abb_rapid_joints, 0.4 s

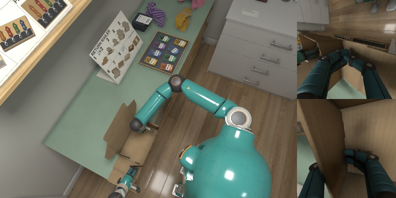R joints 91 37 -92 90 83 -87 -16, 462 -130 862, 3 -32 -95, 2 95 -32, 3, tips 0 -18 145, 12 2 140, -12 3 140. L joints 35 60 -35 111 95 -64 -51, 393 145 879, 2 -67 -74, 2 74 -67, 0, tips 0 1 143, 12 -2 146, -12 -3 145. Torso joints 485. Base. Camera 218 178 2032, 23 -37 -90, -90 -43 -5
T_ROB_R: MoveAbsJ [91.5,36.6,-92.1,90.0,82.5,-87.3,-15.8], vmax, fine, tool0;
T_ROB_R: g_MoveTo 3.4;
T_ROB_R: Set_thumb [0.0,-17.6,145.0];
T_ROB_R: Set_index [11.5,2.4,139.8];
T_ROB_R: Set_middle [-11.5,3.5,140.3];
T_ROB_L: MoveAbsJ [35.3,60.2,-34.6,111.3,95.1,-63.8,-51.0], vmax, fine, tool0;
T_ROB_L: g_MoveTo 0.0;
T_ROB_L: Set_thumb [0.0,1.2,143.5];
T_ROB_L: Set_index [11.5,-2.1,145.7];
T_ROB_L: Set_middle [-11.5,-2.5,144.9];
Set_torso [485.0];
Set_base [0.0,0.0,0.0];

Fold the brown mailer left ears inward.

T_ROB_R: MoveAbsJ [90.8,36.1,-92.7,89.4,82.1,-86.7,-15.9], vmax, fine, tool0;
T_ROB_R: g_MoveTo 0.0;
T_ROB_R: Set_thumb [0.0,6.5,133.9];
T_ROB_R: Set_index [11.5,1.6,140.9];
T_ROB_R: Set_middle [-11.5,0.2,140.3];
T_ROB_L: MoveAbsJ [42.1,51.5,-40.6,112.5,85.3,-63.3,-38.9], vmax, fine, tool0;
T_ROB_L: g_MoveTo 0.1;
T_ROB_L: Set_thumb [0.0,-13.9,134.4];
T_ROB_L: Set_index [11.5,11.0,138.7];
T_ROB_L: Set_middle [-11.5,7.7,139.7];
Set_torso [484.0];
Set_base [0.1,-0.1,0.0];
